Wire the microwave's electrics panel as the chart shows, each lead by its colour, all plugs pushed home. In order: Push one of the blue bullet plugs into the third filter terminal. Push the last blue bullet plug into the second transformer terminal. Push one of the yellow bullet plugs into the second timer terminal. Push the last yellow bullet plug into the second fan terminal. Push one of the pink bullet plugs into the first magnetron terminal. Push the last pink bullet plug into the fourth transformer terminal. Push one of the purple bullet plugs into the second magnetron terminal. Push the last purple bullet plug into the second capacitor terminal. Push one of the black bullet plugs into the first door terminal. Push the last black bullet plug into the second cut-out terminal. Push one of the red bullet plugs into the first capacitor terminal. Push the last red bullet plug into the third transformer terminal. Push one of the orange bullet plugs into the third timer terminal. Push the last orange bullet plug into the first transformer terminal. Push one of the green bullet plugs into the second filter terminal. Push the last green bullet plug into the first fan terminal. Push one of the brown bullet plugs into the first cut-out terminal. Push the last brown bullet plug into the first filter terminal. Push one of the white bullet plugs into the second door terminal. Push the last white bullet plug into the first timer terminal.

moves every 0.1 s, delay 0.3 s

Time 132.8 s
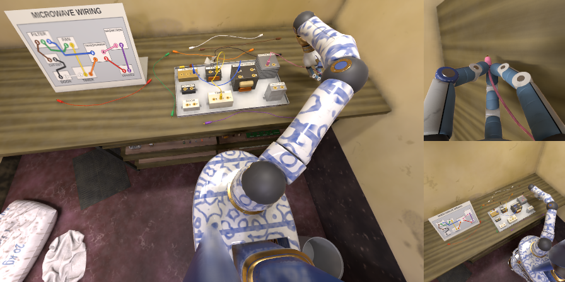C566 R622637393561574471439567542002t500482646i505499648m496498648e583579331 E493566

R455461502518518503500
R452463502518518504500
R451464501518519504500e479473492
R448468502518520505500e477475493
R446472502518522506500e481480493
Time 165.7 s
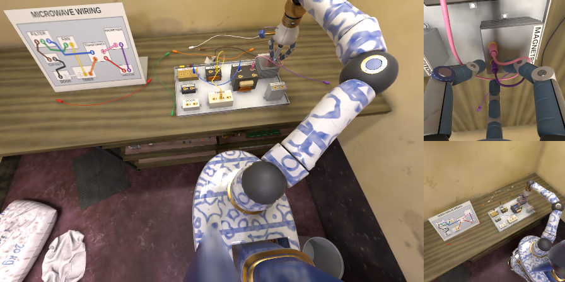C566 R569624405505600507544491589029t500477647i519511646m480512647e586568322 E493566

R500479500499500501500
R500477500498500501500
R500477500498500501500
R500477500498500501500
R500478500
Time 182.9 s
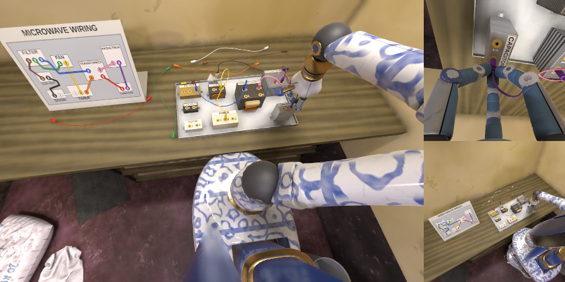C566 R576623346513599508517489598003t500487646i505507646m493502646e584543263 E493566

R501501500t500498502i500499500
Ri498500500
Rt500497502
Rt500498502i500501501m500499500
R500501500t500499501i496498500m504497500
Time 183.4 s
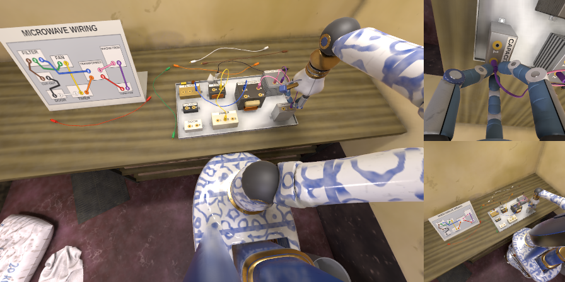C566 R576623346508600505518494598009t500490646i513506646m489506647e588545265 E493566

R500500500t500499500
Ri499500500m505498500
Rt500501500i498499499
R501501499t500504499i494497497m505498497
R502503498t500506498i491495496m506496496
R502506498m506496496
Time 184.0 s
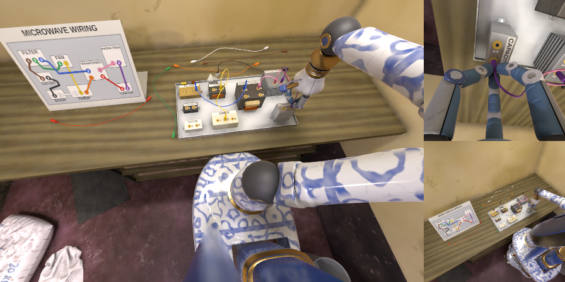C566 R576623346508600505518494598005t500489646i511506647m493504647e588545265 E493566

R501509499i492495496
R501510500t500505498
R500510499
R500511499
hold
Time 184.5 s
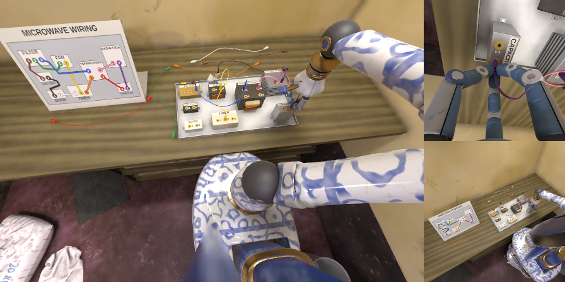C566 R577624346507600505518494598002t500491646i509507646m494503646e588545264 E493566

R500507500
R500502500
R500501499
hold
hold
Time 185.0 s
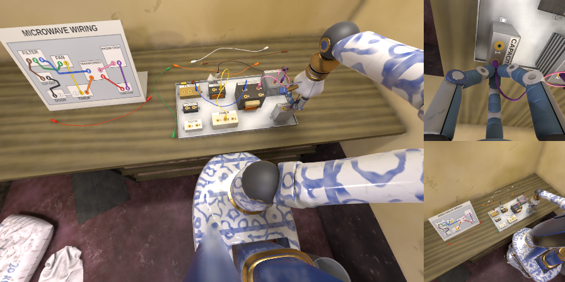C566 R577624346507600505518493598002t500492646i508508646m494504646e588545264 E493566

hold
Rt500502499i496494497m504497497
R500502500t500495500i502498499m496502499
Rt500488501i509502500m489506500
Rt500486501i511504501m487507501
Ri512504501
Ri506502501
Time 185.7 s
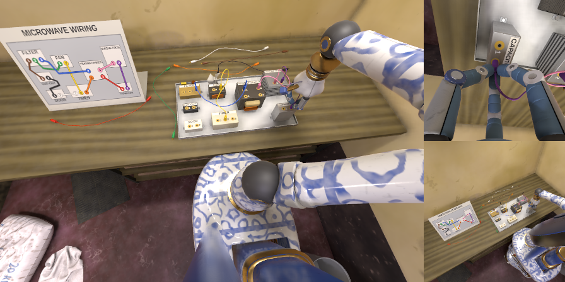C566 R577624345507600505518494598005t500489646i509508646m492505645e588545264 E493566

Rt500499500i502501500
hold
R500499500i499500500
hold
hold
R500499500
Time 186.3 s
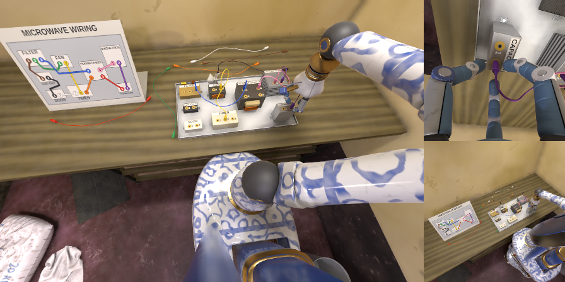C566 R577625345507600505518494598030t500477647i520512647m480511647e588545264 E493566

R499494500
R499487500
R500483500
R500480500499500501500e500500498
R500479500
R500477500499500502500
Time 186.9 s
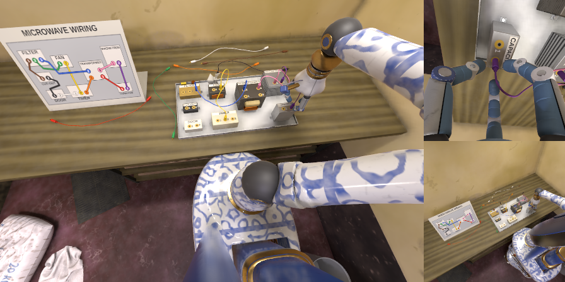C566 R577622345507600505518494598030t500477647i520511647m480511647e587545264 E493566

R500476500498500502500
R500476500498500502500
R500483500
hold
R500499500
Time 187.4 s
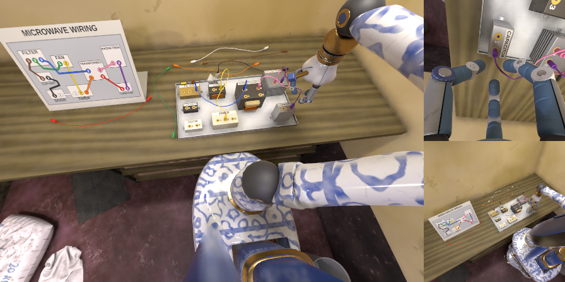C566 R577610345505600503518496598030t500477647i520511647m480511647e586544263 E493566

hold
hold
B500497500
B500488500
B500477500
B500466500
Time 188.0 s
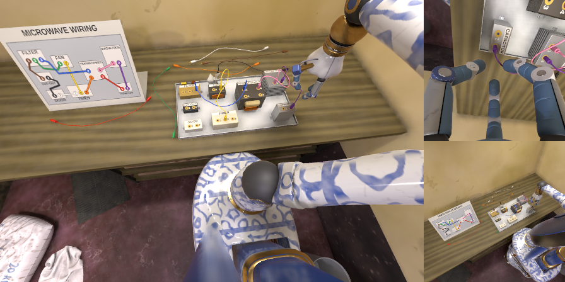C566 R577606345504600502518497598030t500477647i520511647m480511647e585543263 E493566

B500459500
B500455500
B499455500
B499458500
B500464500
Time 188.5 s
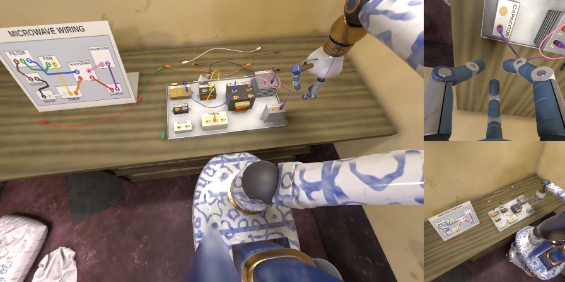C566 R577606345504600502518497598030t500477647i520511647m480511647e585543263 E493566

B500474500
B500486500
hold
hold
hold
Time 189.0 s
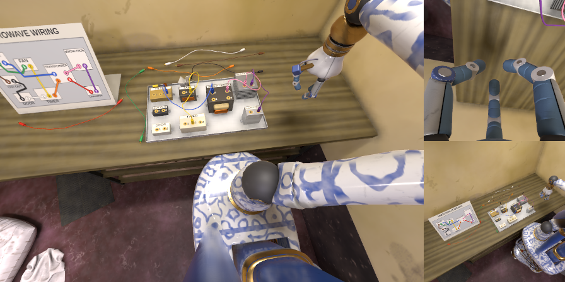C566 R577606345504600502518497598030t500477647i520511647m480511647e585543263 E493566

hold
hold
hold
R500490500t500501500m501500500
R499481504500499500500
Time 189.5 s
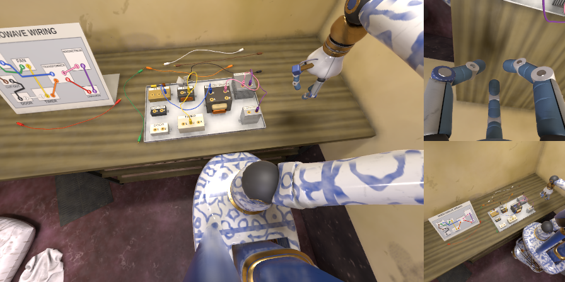C566 R577606345504600502518497598030t500477647i520511647m480511647e585543263 E493566

R495482520500495500500
R491490539499492500500e499498541
R487500553499490501500e502504554
R486507557500489501500e503510560
R486510559500489500500e502515561
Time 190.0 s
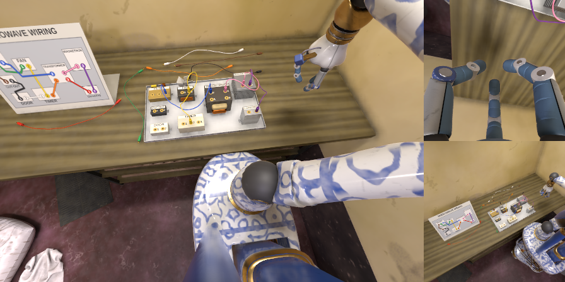C566 R576600351504600502513497599029t500478647i520511647m481511647e583542267 E493566

R486511559500489500500e500520561
R486515559501489501500
R486520557501489501500
R487527553502490500500
R488533551503491500500
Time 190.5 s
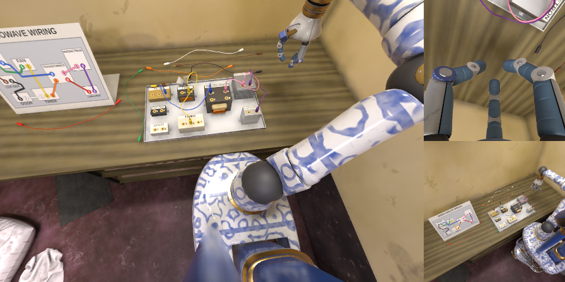C566 R568604380502600500494500600029t500478647i520511647m481511647e584548298 E493566

R490538547503491500500
R490541544502491500500
R492544534501492500500
R495545523500493500500
R498538511499494500500
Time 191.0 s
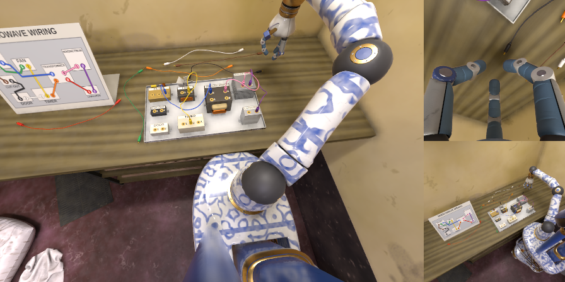C566 R562620407501600502476498597029t500478647i520511647m481511647e579563324 E493566

R500527504499496500500
R500514500
hold
hold
hold
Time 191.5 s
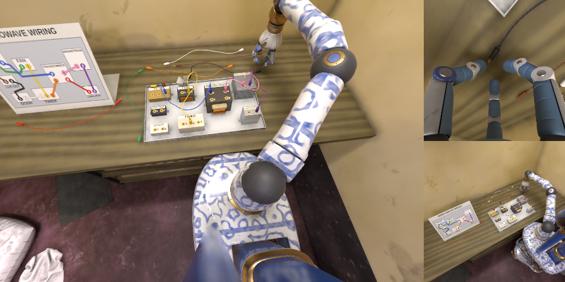C566 R560639415500600500466500594029t500478647i520511647m481511647e576576335 E493566

R497504499500501500500
R494510497500503500500
R494515497
R495516497500502500500
R497515498
R499511499
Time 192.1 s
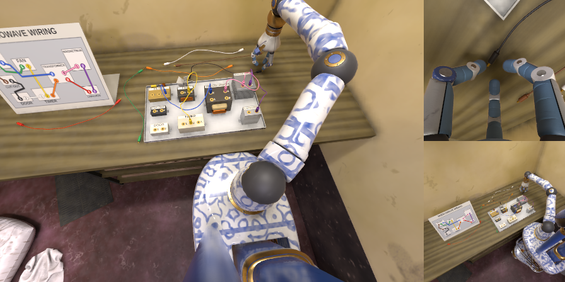C566 R558641414500600500468500595029t500478647i520511647m481511647e577576335 E493566

R500506500
hold
hold
hold
Rt500505500i495497500m505497500
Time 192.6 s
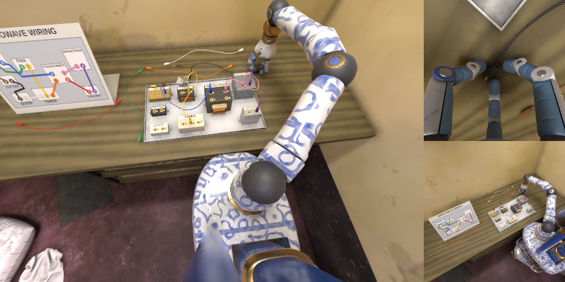C566 R557648414500600500470500595029t500478647i520511647m481511647e578578335 E493566

R500500500
Rt500506500i495497500m505497500
Rt500505500i495497500m505497500
Rt500505500i495497500m505497500
Rt500506500i495497500m505497500
Rt500502499i498499499m502498499
Rt500505497i494496496m506496496
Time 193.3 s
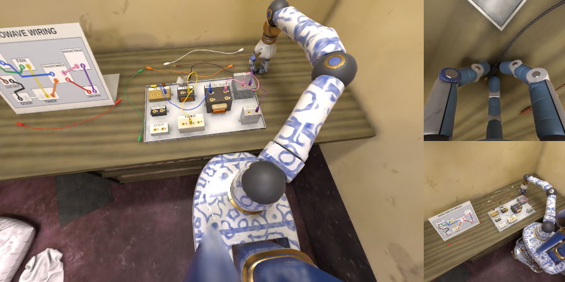C566 R557648414500600500470500595016t500485647i514508647m487508647e578578335 E493566

Rt500508495i490494493m511493493
Rt500510495i489493493m511493493
Rt500507497i493494496m506495497
Rt500506497i496495497m502497498
Ri496494497m501496499
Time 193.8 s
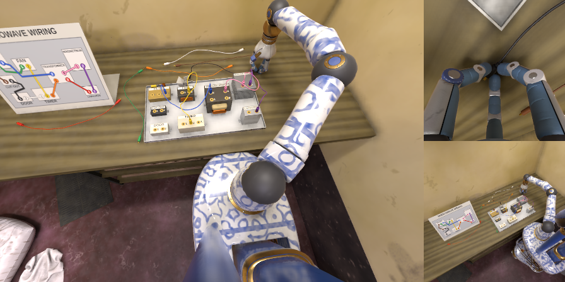C566 R557648414500600500470500595009t500487647i510507646m491506646e578578335 E493566

hold
hold
R498500506500504500500
R495499512500509501500
R492499516500513501500
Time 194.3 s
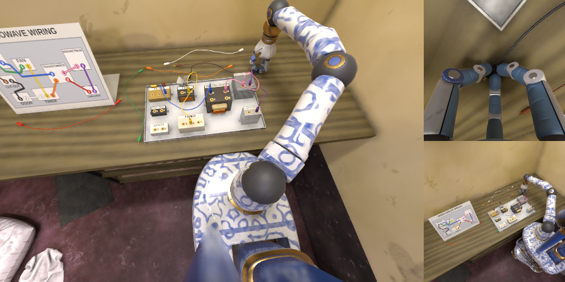C566 R557648414500600500470500595008t500487647i510507646m492506645e578578335 E493566

R492500518500516500500
R493500516500515500500
R495500513500512500500t500507496i496493497m501497499
R498499507500507500500
hold
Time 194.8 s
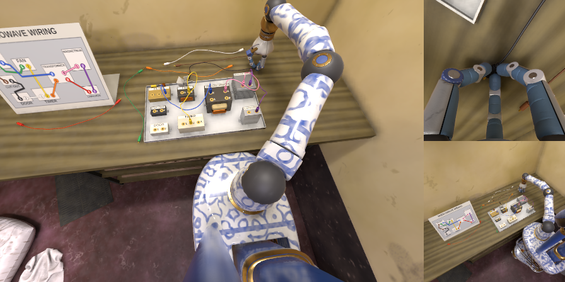C566 R554648420500600500487500599008t500487647i510507646m492506646e571581340 E493566

hold
Rt500508497i496494497m500497499
Rt500506498i497495498
Rt500502499i499498499m500499500
Rt500499500i501500500m499500500
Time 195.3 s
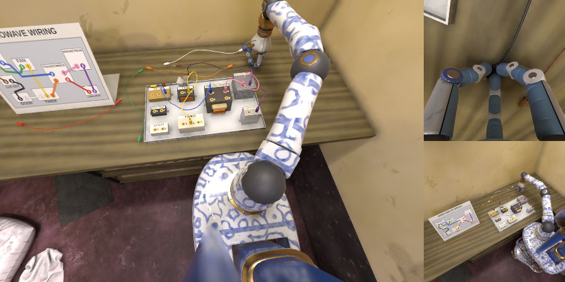C566 R553647423500600500498500600007t500487646i510506646m492506646e567583343 E493566

Rt500499499i501501500m499501500
Rt500498499i502501500m498501500
Rt500498500i502501500m497502500
Rt500494500i506503500m493504500
Rt500492500i508505500m490505500
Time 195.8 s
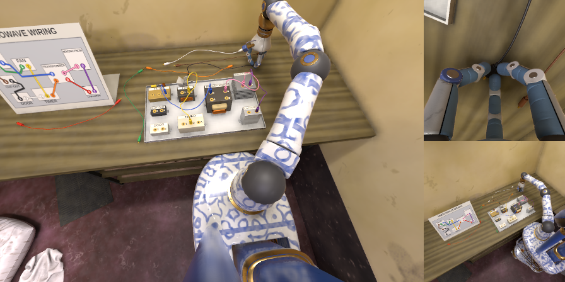C566 R553647423500600500498500600010t500485647i511507646m491506646e567583343 E493566

Ri507504500m491504501
hold
hold
Rt500499501
R500498500
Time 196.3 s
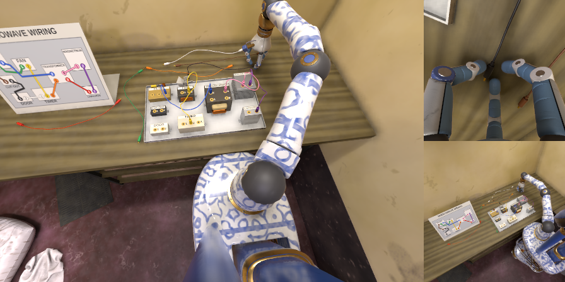C566 R553647423500600500498500600028t500477646i519511646m482511646e567583343 E493566

R500493500
R500487500
R499484500
R499484499
R500482499
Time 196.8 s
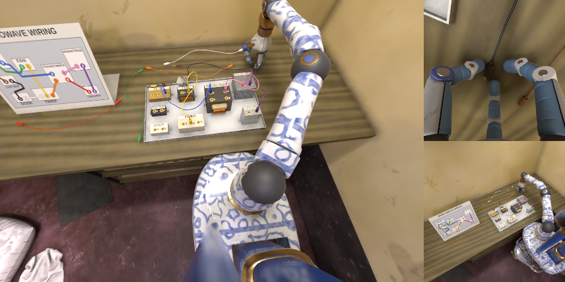C566 R553646423500600500498500600032t500475647i520512646m480512646e567583343 E493566

R501480500
R500481500
R500483500
R500490500
R500496500
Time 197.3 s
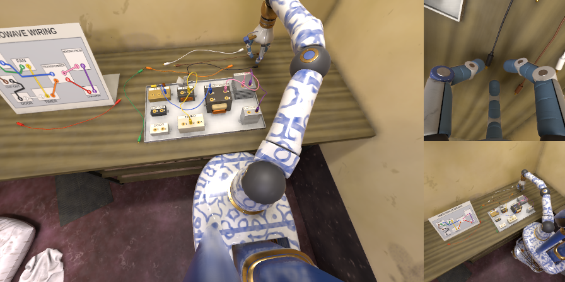C566 R553637423500600500498500600032t500475647i520512646m480512646e565579343 E493566

hold
hold
R500500499500505500500t500503499i498499499m502499499
R499500499500511500500t500506498i494496498m506496498
R499500499500519500500t500502499i499499500m501499500
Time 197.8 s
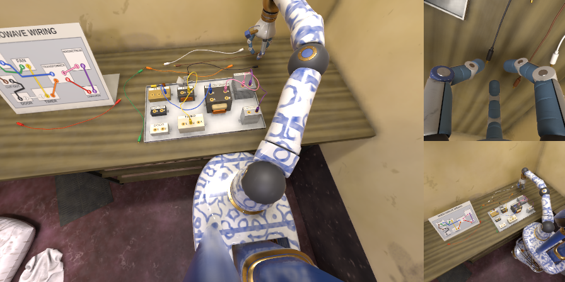C566 R553632423500600500498500600032t500475647i520512646m480512646e563578343 E493566

R499501499500525500500t500499500i501501501m499501501
R499501499500529501500t500498501
R499501499500531501500i502501501
R498501499499531501500
R498501498499531500500
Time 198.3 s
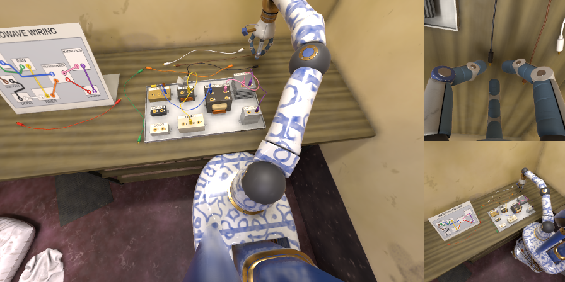C566 R553633423500600500528500596027t500478646i518511646m481511646e563577342 E493566

R499500498499532500500
R499500498499532501500
R499500499500532501500
R499501499500532501500
R499501499499532500500
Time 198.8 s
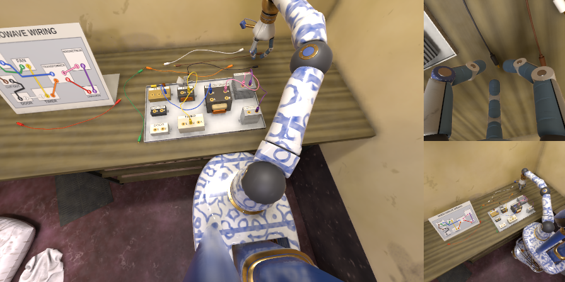C566 R552633422499600499576502565029t500477646i520511647m481511646e563576342 E493566

R498501499498531500500
R498500499499531501500
R499500498499532501500
R499501498499532500500
R498501499499532500500
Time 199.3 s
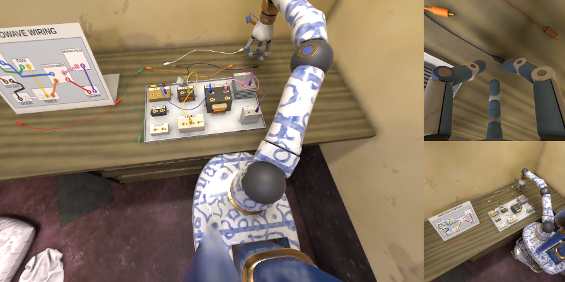C566 R551634421498600499599503512029t500478646i520511647m481511646e563575341 E493566

R499500498499532501500
R499501498499532501500e503499499
R499502499499530500500
R499503499498526500500
R499507499499518500500
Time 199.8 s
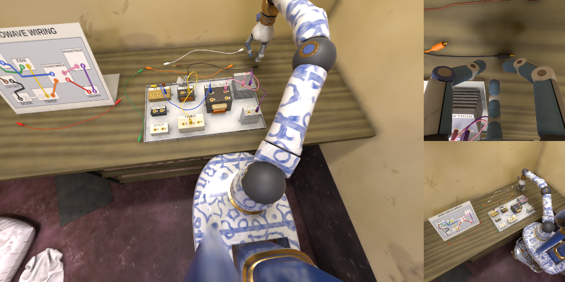C566 R551634421496600499589503455029t500478646i520511647m481511646e563573340 E493566

R499511500500510500500
R500509500500504500500
hold
hold
hold
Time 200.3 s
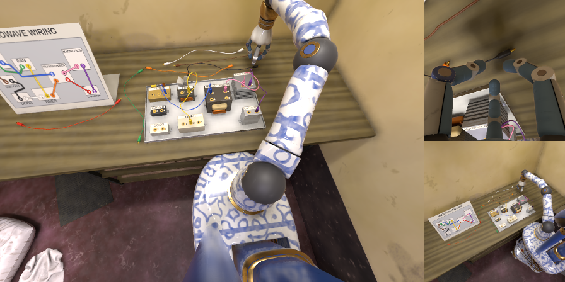C566 R550638420496600499569502428029t500478646i520511647m481511646e564573340 E493566

Rt500503500i509505500m503498500
hold
Ri509505500
Rt500501500i509505500
hold
hold
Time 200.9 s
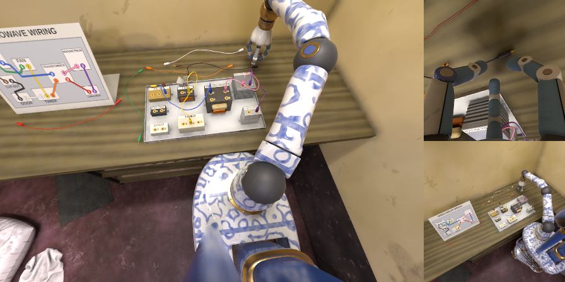C566 R550638420496600499569502428031t500480646i527515647m483510647e564573340 E493566

hold
hold
hold
R501506499500501500500
R501513499500502500500
R501518499500503500500
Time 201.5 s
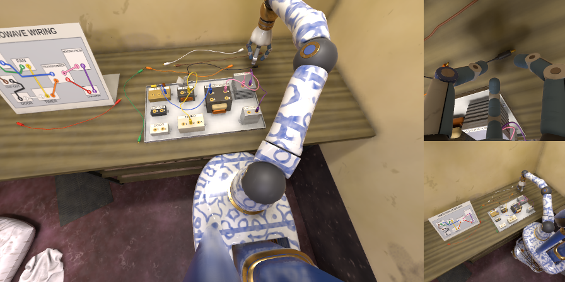C566 R550638420496600499569502428036t500481646i534520647m484510646e564573340 E493566

R501520500500503500500
R501517500
R500513500
R500507500
hold
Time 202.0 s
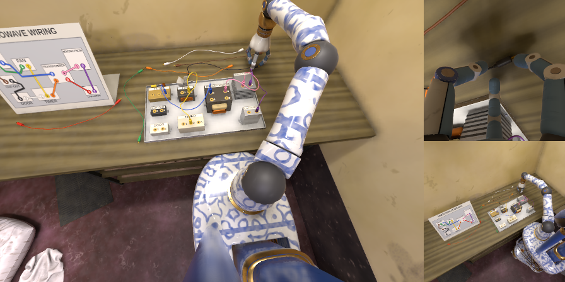C566 R551646420496600499566502425036t500481646i534520647m484510646e566575340 E493566

Ri500500501
Ri500500502
Rt500509501i500500503m507496501
Rt500510501
Rt500509500m507496500
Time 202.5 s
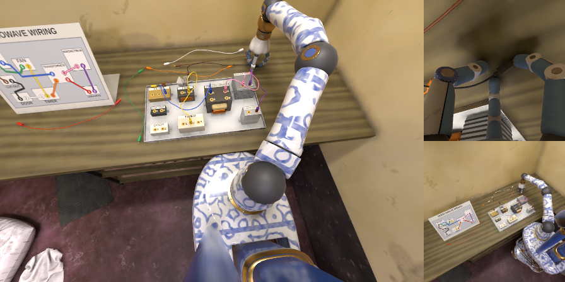C566 R551648420497600500566502425036t500481646i534520646m484510646e566576341 E493566

Ri501500502m505497499
Rt500502499i502500501
Ri503500500
Ri503500499
Ri503500499
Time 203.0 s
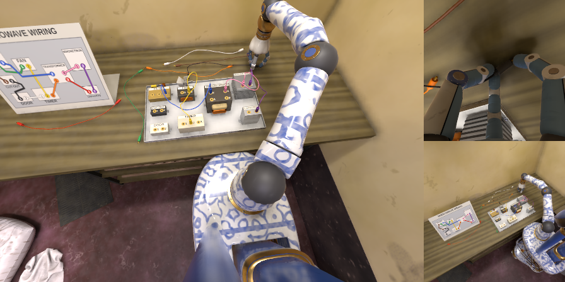C566 R551648420497600500566502425022t500491647i533520647m492505647e566576341 E493566

Ri503500499
Ri503500500
Ri502499502
Ri500499503m501499500
Ri497497503m501498500
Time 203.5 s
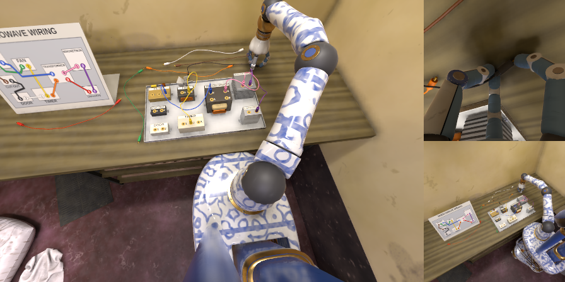C566 R551648420497600500566502425022t500492647i535520645m492505647e566576341 E493566

Ri496497503m501499500
Ri496498502
R498503500500500498500i497499501
R498502499501500494500i498500500
R497500499502500489500i500501499
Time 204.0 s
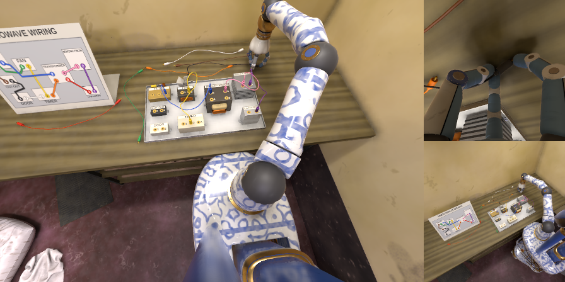C566 R551648420497600500566502425021t500491647i534519648m493504647e566576341 E493566

R497497499503500485500i501501497e488490500
R497494500503500481500i503502497
R497494499504500480500i502501499e485493502
R497495500504500483500i501500501e491498503
R498497500503500487500e494502504
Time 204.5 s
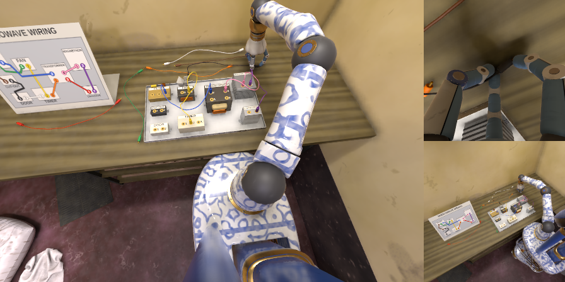C566 R551647420516599503565492425021t500491647i533519646m493504647e562572340 E493566

R499498500501500492500
hold
hold
hold
hold
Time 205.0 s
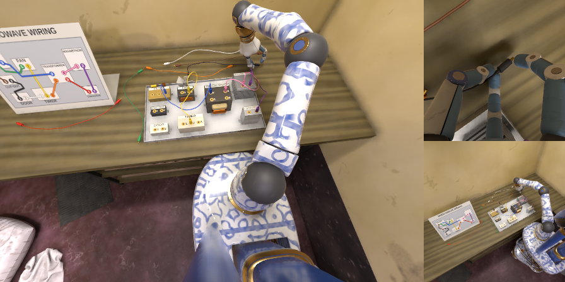C566 R550645420538592508562481424022t500491647i534520646m493504647e557571341 E493566

Rt500503500i498499500m503498499
Rt500505500i496498500m505497499
Rt500505500
Rt500506499i496498500m505496499
Rt500506499i496497500m505496499
